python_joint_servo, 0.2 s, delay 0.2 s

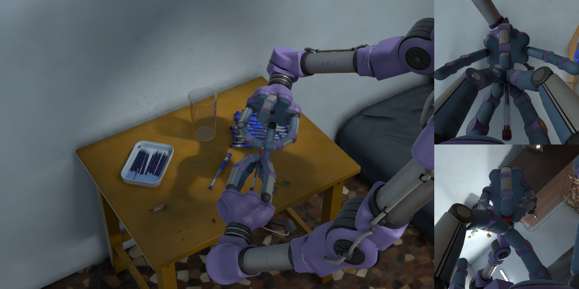R joints 32 3 35 117 -126 -166, 543 -47 235, -27 94 -24, -96 -28 -4, 1, tips 0 -10 163, 121 0 174, 0 11 163, -121 0 174. L joints 17 -2 32 143 -105 -61, 531 -11 224, 25 -94 25, -56 -35 -75, 4, tips 0 11 178, 11 0 179, 0 -12 178, -13 0 178. Camera -64 1067 1420, 41 -61 -68, -85 -53 -3
right.servo_j([0.550, 0.054, 0.609, 2.043, -2.198, -2.896])
right.gripper.move(0.001)
right.move_thumb(0.000, -0.010, 0.163)
right.move_index(0.121, 0.000, 0.174)
right.move_middle(0.000, 0.011, 0.163)
right.move_ring(-0.121, 0.000, 0.174)
left.servo_j([0.302, -0.027, 0.565, 2.493, -1.836, -1.058])
left.gripper.move(0.004)
left.move_thumb(0.000, 0.011, 0.178)
left.move_index(0.011, 0.000, 0.179)
left.move_middle(0.000, -0.012, 0.178)
left.move_ring(-0.013, 0.000, 0.178)

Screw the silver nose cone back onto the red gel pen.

right.gripper.move(0.000)
right.move_thumb(0.000, 0.003, 0.152)
right.move_index(0.118, 0.000, 0.176)
right.move_middle(0.000, -0.009, 0.146)
right.move_ring(-0.119, 0.000, 0.176)
left.servo_j([0.302, -0.027, 0.567, 2.492, -1.835, -1.058])
left.gripper.move(0.000)
left.move_thumb(-0.004, -0.010, 0.164)
left.move_index(-0.019, 0.000, 0.157)
left.move_middle(0.001, 0.015, 0.159)
left.move_ring(0.017, 0.001, 0.156)
